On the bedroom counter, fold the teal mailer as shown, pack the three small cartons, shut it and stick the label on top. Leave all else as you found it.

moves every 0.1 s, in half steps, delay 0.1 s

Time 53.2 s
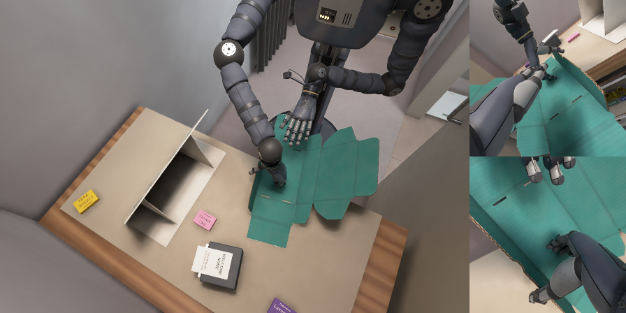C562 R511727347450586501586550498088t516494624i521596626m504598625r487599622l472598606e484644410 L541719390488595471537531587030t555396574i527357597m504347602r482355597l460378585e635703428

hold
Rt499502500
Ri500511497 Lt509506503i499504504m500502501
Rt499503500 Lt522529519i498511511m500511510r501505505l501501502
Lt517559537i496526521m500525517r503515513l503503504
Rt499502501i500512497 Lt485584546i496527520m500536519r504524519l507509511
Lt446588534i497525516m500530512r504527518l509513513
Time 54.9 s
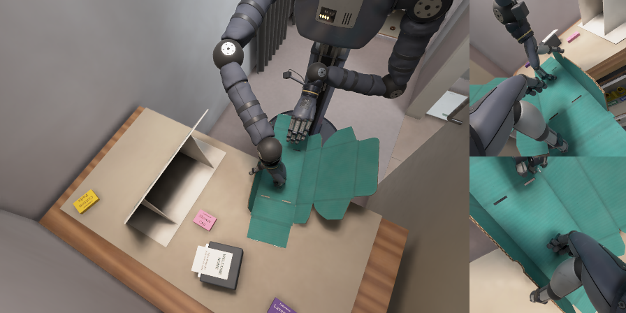C562 R511727347449586500586551497087t515496624i521597626m503598626r487599622l472598606e484644410 L541719390488595471537532587096t516513623i521394624m505394625r488393621l472396602e635702421

Le494484418
Le490480423
Rt499501501m500501500 Le486476424
Le483474427
Ri500513496 Le482474437
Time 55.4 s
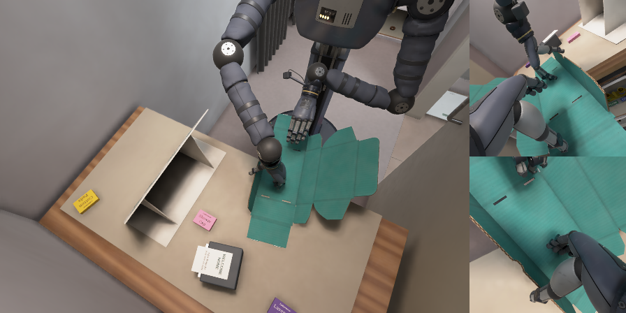C562 R511727347449586501586551497088t515495625i521597626m503598626r487599622l472598606e484644410 L541719390488595471537532587096t516513623i521394624m505394625r488393621l472396602e632696400

Rt499501500i500512496m501500500
Rt500505501i500502500r500494500l500496502 Le495494487
Rt500508502i500498501m501498500
Ri500497501m500499500
Rt500508501m500499500
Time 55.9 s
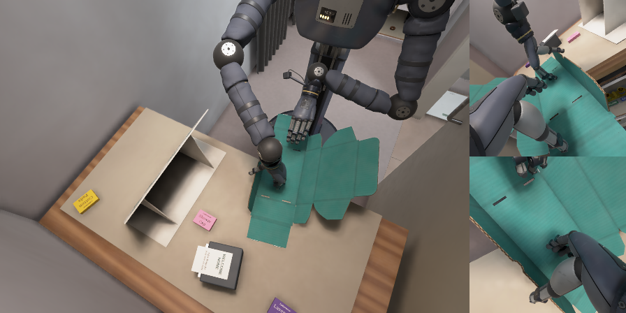C562 R511727347449586501586551497088t515493625i521596626m504597626r487594622l472595607e484644410 L541719390488595471537531587096t516513623i521394624m505394625r488393621l472396602e630694395

hold
L503500497t499495501i500508501m499506500r500505500l500503502
L511496494496502496500
L522492491488504492500t500494501i500506501m500506500r500505500
L534490490483506489500t500495501i500502501m500501500r500504500l501504502
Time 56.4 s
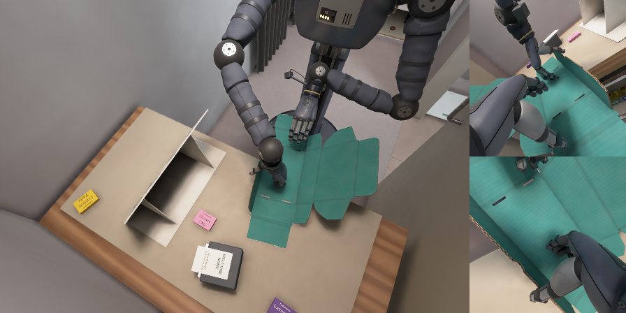C562 R511727347449586501586551497084t515496625i521595626m504597626r487593622l472594607e484644410 L544718389490594467539534585092t515507624i521402625m504399625r488398621l472398604e632693394

Rt500506501 L537490496478508485500t500497500m500503500
Rt500504501i500501500 L526496508474512484500e517498502
Rt500503501m500501500 L516502518474516484500e515508519
Rt500502501i500502500 L509506525474516484500e515514531
L505506527473516485500e513514534
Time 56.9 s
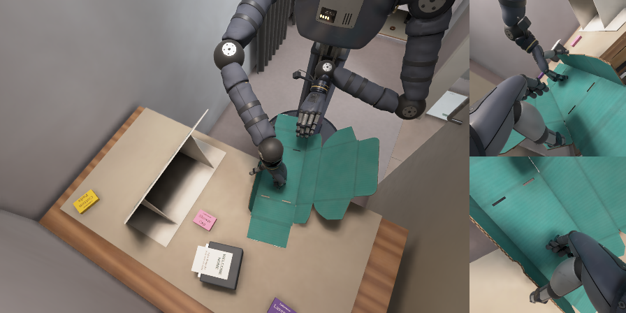C562 R511727347449586501586551497087t515494624i521595627m504597626r487593622l472594607e484644410 L552716392497584446554546570087t515504624i521403626m504402625r488401621l472402605e637694396

Rt500506501i500501499 L504506528473516485500e513512534
Rt500509502i500499500m500499500 L505508527473516485500e515510528
L505510524473518485500
L509514514474518487500
L518520495476520491500
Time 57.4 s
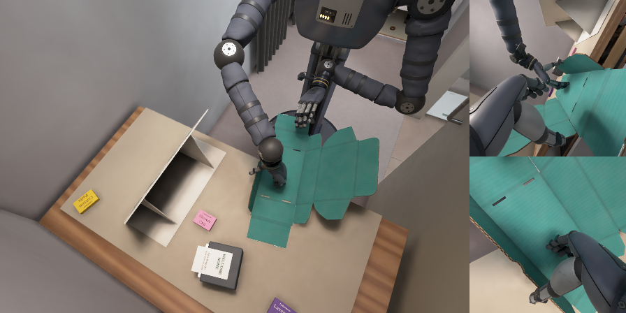C562 R511727347449586501586551497087t515494625i521595626m504596626r487593622l472594607e484644410 L554718398497567426571554546087t515504624i521403626m504402625r488401621l472402605e641695401

L526526475477522492500
L531532458480524495500
R492518500502500504500 L532532454483522498500
L525524461487516499500
L513516474493510499500
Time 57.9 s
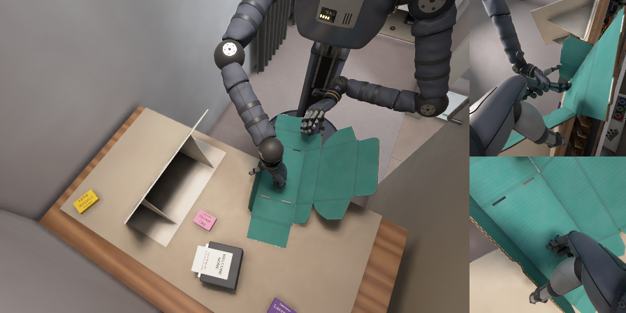C562 R511727347449586501586551498087t515494625i522595626m504596626r487593622l472594607e485644409 L561724389484553417579557521087t515504624i521403626m504402625r488401621l472402605e653687392

L504508487496506499500
hold
hold
Rt500509501
Le507504510
Le521508530
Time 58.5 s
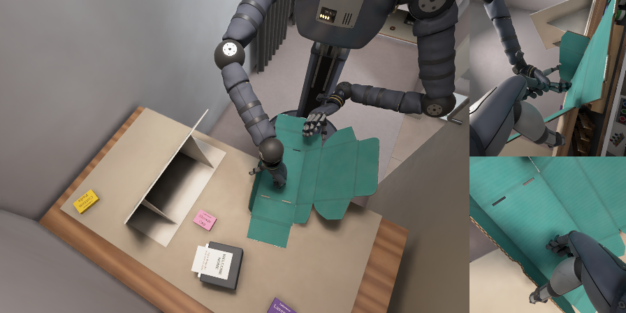C562 R511727347449586501586551498085t515495625i522595626m504596626r487593622l472594607e485644409 L562725388481551416580557517087t515504624i521403626m504402625r488401621l472402605e655686391

Ri499500500 Le530512544
Le530512550
Rt500504501i499501500m500501500 Le529510551
R490518502t500503501 Le526510551
Rt500502501i500502500 Le523508549
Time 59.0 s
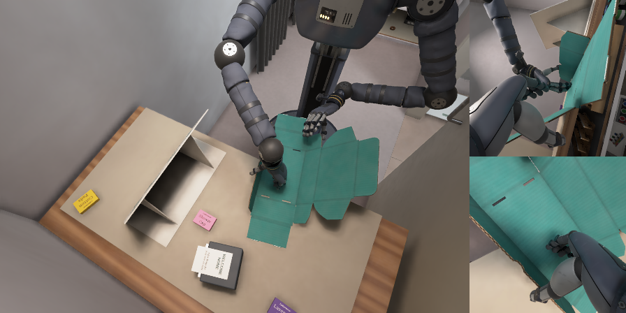C562 R511727347449586501586551498084t515496625i521594627m504597626r487593622l472594607e485644409 L562725388482551416580557518087t515504624i521403626m504402625r488401621l472402605e663689405

Ri500503499
Rt500506501i500502499
Rt500509502i500500499m500499500
Rt500509501
hold
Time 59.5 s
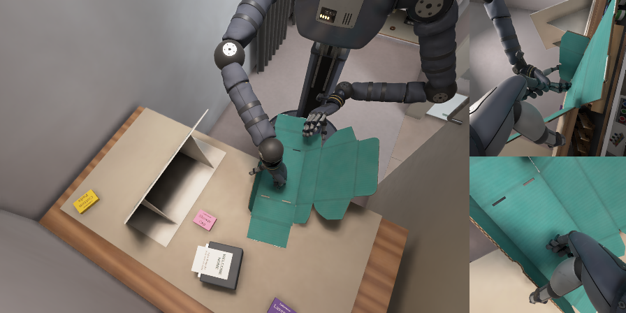C562 R511727347449586501586551498086t515495624i521595625m504596625r487593622l472594607e485644409 L562725388482551416580557517087t515504624i521403626m504402625r488401621l472402605e664689408

Rt500507501 L499502499
R492516503502500507500t500504501i500501501m500501500 L490502505500496500500
R493516502502500510500t500503501 L483502512501490501500
R493518502502500513500t500502501i500502500m500502500 L481500515501486501500
R492518503501500514500 L481500509501484499500
R492520503501502514500 L481500488501486499500
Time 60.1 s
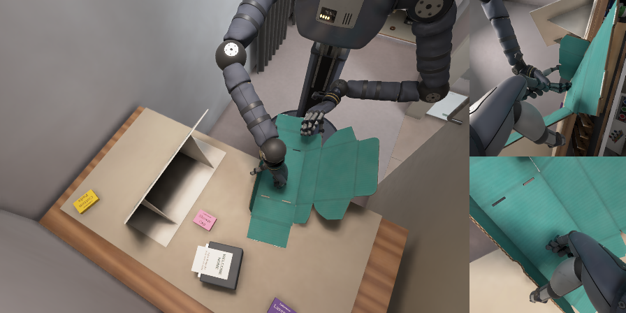C562 R512727347445584501584555498085t515495625i521593626m504596625r487593622l472594607e486643408 L559725391488551415578558524087t515504624i521403626m504402625r488401621l472402605e658694414

R492520503502502513500t500503501 L480498465500492500500
R490520502502500510500 L475492460500496500500
R487520502t501503500 L468482467
Rm500502500 L460472479
Rt501505501i500503500 L454466482t500499501i500499500
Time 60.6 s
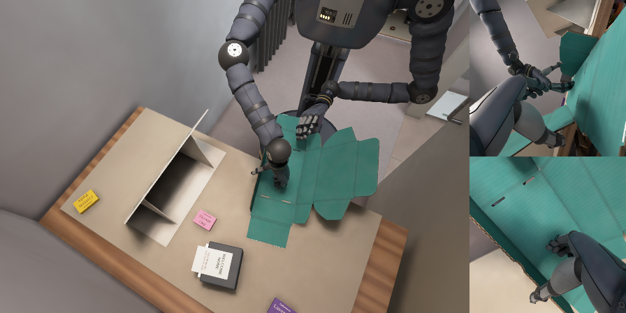C562 R513726347442582501582558498083t515495625i521592626m504595625r487593622l472594607e488643408 L553722384493552415577558529088t515506624i521403626m504402625r488401621l472402605e651696412

R489520503t500504500m500501500r500498500l500499501 L454468473t500498501
Rt500503500 L458474463
Ri500504499 L466484452
Rt500501500 L475494444t500496501
L488506440e494490465
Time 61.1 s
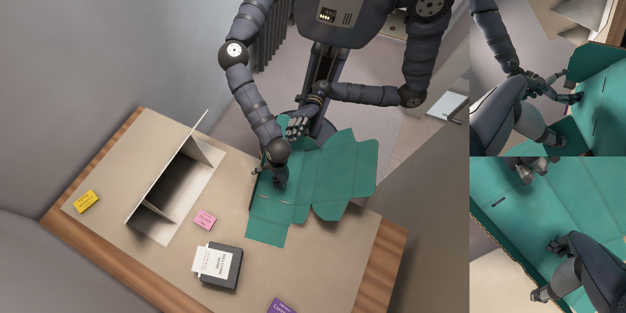C562 R512727347442581501581558498080t515497624i521590626m504594625r487592622l472593608e488643408 L542715375493552415576558529090t515507624i521402626m504402625r488401621l472402605e644697408

Ri500506499m500503500 L498514443t499495501
L503516456
L505512474
Rt500501500 L499502499
L494494519
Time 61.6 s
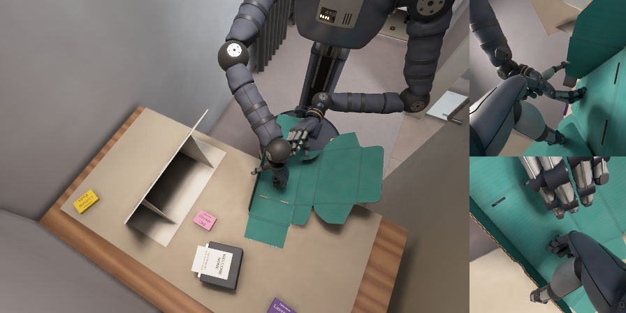C562 R512727347442581501581558498080t515496624i521590626m504593625r487591622l472593608e488643408 L542717364493552415577558529085t515502625i521402626m504402625r488401621l472402605e644696403

L493490534t500500499
L493488540t500501499
L497492535t500502499
L503498532t501502500
L507502528
